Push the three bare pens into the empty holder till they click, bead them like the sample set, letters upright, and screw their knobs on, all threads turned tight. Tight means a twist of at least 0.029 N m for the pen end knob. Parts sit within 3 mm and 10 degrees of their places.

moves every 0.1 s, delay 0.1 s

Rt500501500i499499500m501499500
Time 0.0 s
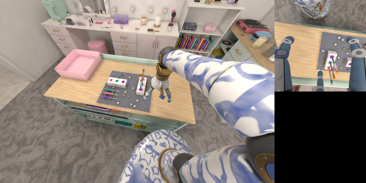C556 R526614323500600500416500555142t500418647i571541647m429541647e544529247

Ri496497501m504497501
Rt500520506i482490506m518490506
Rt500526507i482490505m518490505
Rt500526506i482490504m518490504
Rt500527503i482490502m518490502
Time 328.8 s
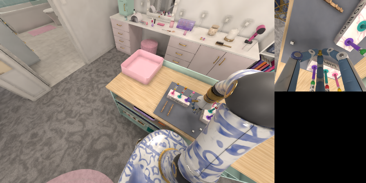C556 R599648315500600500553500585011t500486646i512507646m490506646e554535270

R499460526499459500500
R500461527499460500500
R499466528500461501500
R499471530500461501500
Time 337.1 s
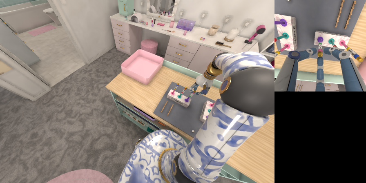C556 R597631340500600500443500582023t500480646i517509646m484509647e557539276

R500500500500440500500
R500499500501440500500
R500500500501440500500
R500500500500440499500
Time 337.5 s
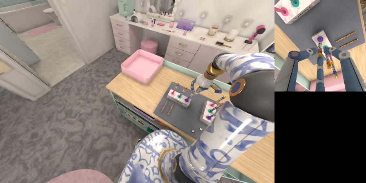C556 R598631340500600501400500498023t500480646i517509646m484509647e560538273

R500499500500444499500e504500497
R500499500500465500500
R500500500500487500500
R500500500
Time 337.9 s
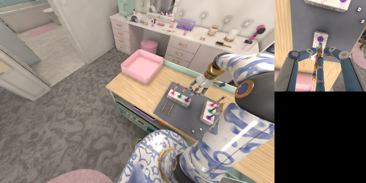C556 R598630340500600501421501438023t500480646i517509646m484509647e562538272

hold
Rt500502500i498499500m502499500
Rt500504500i496498500m504498500
Rt500504500
Rt500504500i496498500m504497500
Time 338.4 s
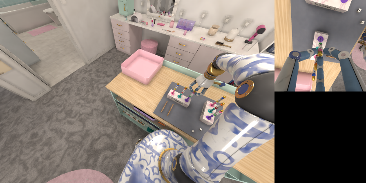C556 R598630340500600501421501438018t500483646i515508647m486508647e562538272

Rt500504500i496498500m504497500
Rt500504500i496498500m504497500
Rt500499500i498499500m503499500
Rt500502499i496498498m504498498
R500500500500504500500m504498497
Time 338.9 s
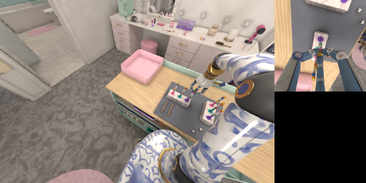C556 R598630340500600501421501438011t500486647i512507647m489506648e562538272

R500500500500523500500
R500500500500544500500i497498498
R500500500500554501500m503498498
R500500500500556501500
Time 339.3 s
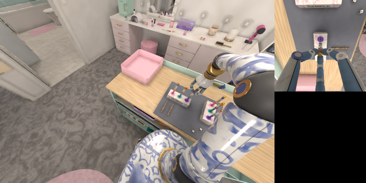C556 R598631340500600501406501466011t500486647i511506647m489506647e561538272

R500499500500557500500
R500499500500558500500
R500500500500557500500e490501506
R500500499500557500500
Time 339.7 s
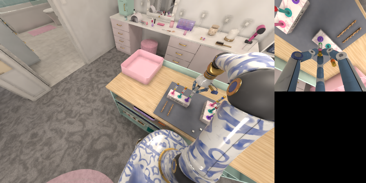C556 R598630340500600501407500536011t500486647i511506646m489506647e559538274

R500500500500557500500
R501499499500558500500
R500499499500557501500
R500500499500557501500
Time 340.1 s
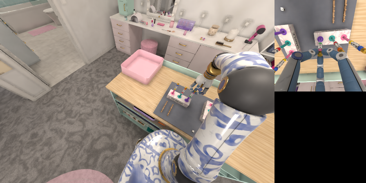C556 R598631340500600500474500597011t500486647i511506646m489507647e555539276

R500500500500557500500e490504508
R500499500500557500500
R500499500500557500500t500502499m503496499
R500500499500557501500
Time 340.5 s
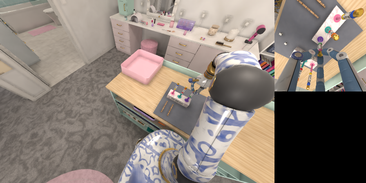C556 R598631340499600500554501584011t500486647i511507646m489507647e552540279

R499500499500557501500
R499500499500557500500m503497498
R500500500500557500500e487505509
R500500500500557500500
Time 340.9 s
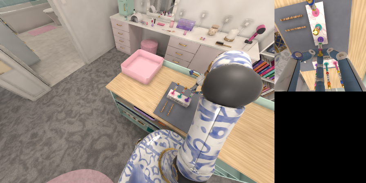C556 R598631340498600500599502517011t500486646i512507647m489506647e548541281

R499500500500557500500
R499500499500557500500
R500499500500556500500
R500500500500557501500e486509511
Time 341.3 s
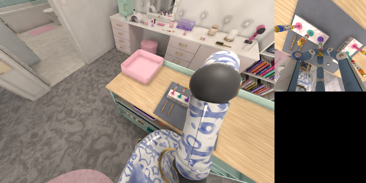C556 R598631340498600501579502439011t500486646i512507647m489506647e543543285

R500500500500558501500
R499500500500557500500
R500500500499557500500
R500499500500558500500
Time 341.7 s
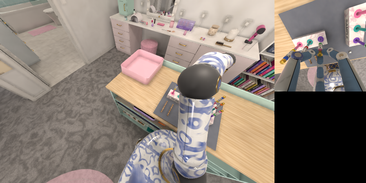C556 R598631340499600502509502400011t500486647i512506646m489506647e537547289

R500499500500557500500
R499500500500553500500e486516513
R500500500500534500500
hold
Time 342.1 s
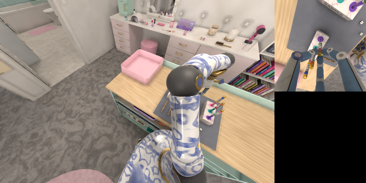C556 R598631340500600502433501426011t500486647i512506646m489506647e531553294

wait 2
Ri498499499m501498499
Rt500501500i499500500m501499500
Rt500499500i501500500m499500500
Rt500498500i501501500m499501500
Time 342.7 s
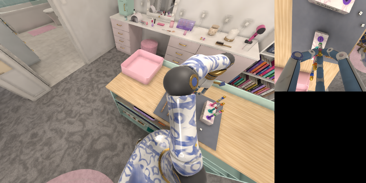C556 R598631340500600502426501433012t500485647i512507647m488506647e530554295

Rt500498500i502501500m498501500
Rt500497500i502502500m498501500
Rt500496500i504502500m496503500
Rt500497500i503502500
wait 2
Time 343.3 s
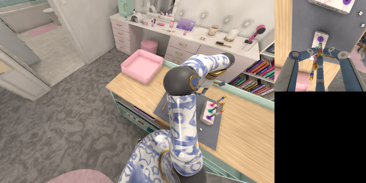C556 R598631340500600502426501433020t500481647i515509647m485508647e530554295

R500500500500497500500i501501500
R500500500500478500500
R500500500500456500500
R500499499500445500500
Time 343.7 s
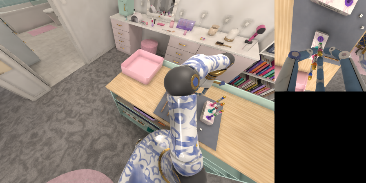C556 R598631340500600502435501424023t500480647i517510647m484509647e531553294

R500499500500443500500
R500499500500443500500e513489490
R501500500500443500500
R500500500500444500500
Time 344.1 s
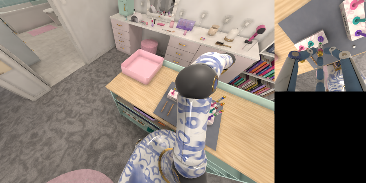C556 R597631340498600501510501401023t500480647i517510647m483509647e537547289

R500499500500443500500
R500499500501443500500
R500500500501443500500
R501500499500443500500e510495493
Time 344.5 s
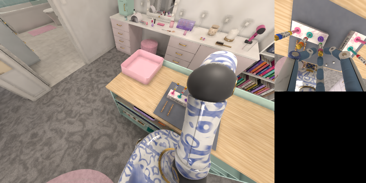C556 R597631340498600501580502440023t500480647i517510647m484509647e543543285

R500499500500443500500
R500500500500443500500
R500500500500443500500
R500500500500444500500
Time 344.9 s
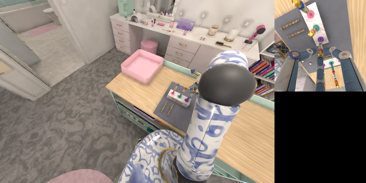C556 R598631340498600500598502518023t500480647i517510647m483509647e548541282

R500499500500443500500
R500499500500443500500
R500500500500443500500e506498495
R500500500500443500500
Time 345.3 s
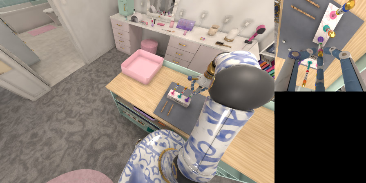C556 R598631340499600499553501585023t500480647i517510647m483509647e553540279

R500500500500443500500
R501499499500443500500
R500500499500444500500
R500500500500444500500
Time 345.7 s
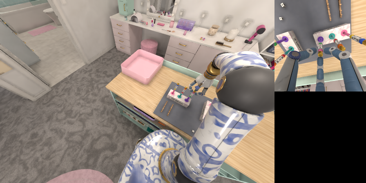C556 R598631340500600499473501596023t500480647i517510647m483509647e556539276

R500500500500443500500
R500499500500443500500
R500499500500443500500e504499496
R500500500501443500500
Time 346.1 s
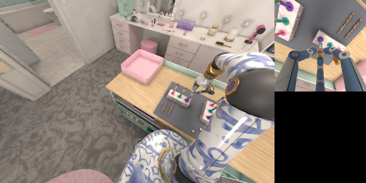C556 R598631339500600500411500546023t500480647i517510647m483509647e559538274

R500500500500443500500
R500500499500443500500
R500500500500447500500
R500499500501466500500
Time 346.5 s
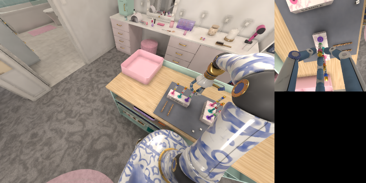C556 R598630340500600501403500476023t500480647i517510647m483509647e562538272

R500499500501487500500
hold
hold
Rt500503500i498499500m503498500
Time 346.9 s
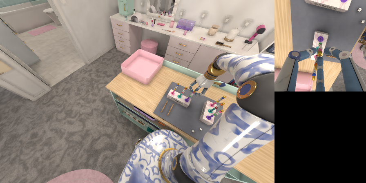C556 R598630340500600502421501439023t500480647i517510647m483509647e563538271

Rt500506500i496497500m505497500
hold
Rt500506500i495497500m505497500
Rt500506500i495498500m505497500
Rt500501500i495498500m501499500
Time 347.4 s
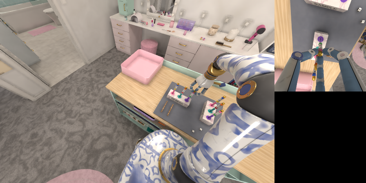C556 R598630340500600502421501439013t500486647i513507647m488507647e563538271

Rt500503498i498499499m503498498
Rt500505497i496497497m506496496
R500500500500504500500
R500500500499523500500i497498498m505497497
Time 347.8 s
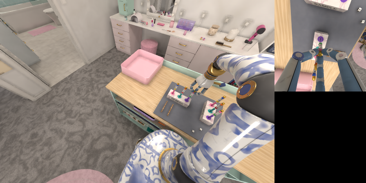C556 R598630339500600502420501440010t500487647i511506647m489506647e563537271

R500500500499544500500m505497498
R500500500500554500500
R500499500500556500500e490500505
R500499500500557500500
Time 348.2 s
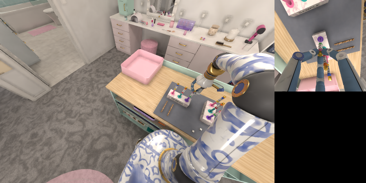C556 R598631340500600501400500497010t500487647i511506647m489507647e561538273

R500500500500558500500
R500500499500558500500
R500500499500557500500
R500500500500557500500
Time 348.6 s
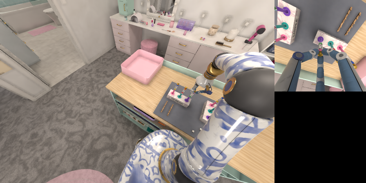C556 R598631340500600500431500572010t500487647i511507647m489507647e558538275

R500500500500557501500
R500500500500556501500e491503507
R500500499500557500500
R500500500500557500500
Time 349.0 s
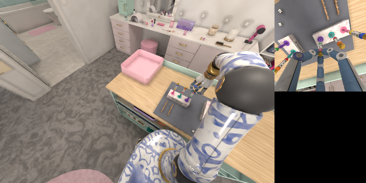C556 R598631340499600500506500600010t500487647i512507647m489507647e555539277

R500500500500557500500
R500500500500557501500m504495497
R500499499500558500500
R500500499500557500500e488504508
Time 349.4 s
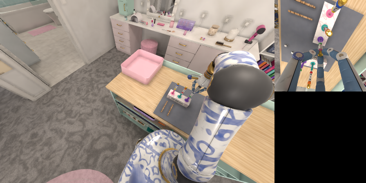C556 R598631340499600500578501563010t500487647i512507647m489507647e551540279

R499500500500557500500
R500500500500557501500
R500500500500557501500
R500499500500557500500
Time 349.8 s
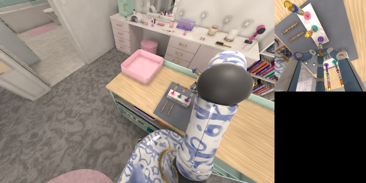C556 R598631340498600500599502485010t500487647i512507647m489507647e547542283

R500500499500557500500
R500500499500557500500e485508510
R500500500500557500500
R500499500500557500500
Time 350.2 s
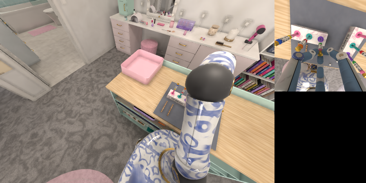C556 R598631340498600501555502417010t500487647i512506647m489506647e542544286

R500499499500557500500
R500500500500556500500
R500500500500557500500
R500500500500557501500e485516515
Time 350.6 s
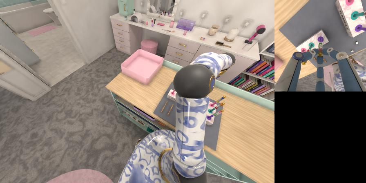C556 R598631340499600502476502403010t500487647i512506647m489506647e536548290

R500500500500553501500
R500500500499534500500
R500499499499513500500
R500499499500502500500
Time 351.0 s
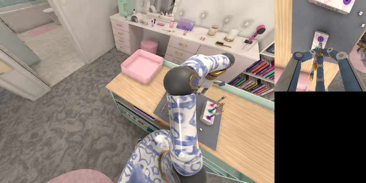C556 R598631340500600501425501434010t500487647i512506647m489506647e531554295

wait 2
R500500500t500503499m503498499
Rt500501500i499499500m501499500
Rt500499500i501500500m499500500
Rt500499500i501501500m499501500
Rt500498500i502501500m498501500
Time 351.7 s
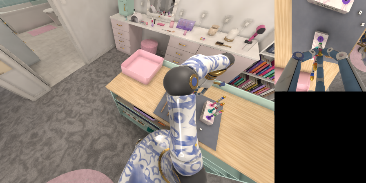C556 R598631340500600501425501434013t500485648i513507647m488507647e530554295

Rt500498500i503502500m498501500
Rt500495499i505503500m495503499
Ri503502500
hold
Rt500499500m499501500
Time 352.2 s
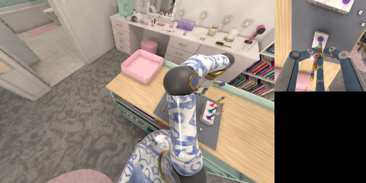C556 R598631340500600501425501434021t500481647i516509647m484509647e530554295

R500500500500496500500
R500500500500477500500
R501499499500456500500
R500499499500446500500
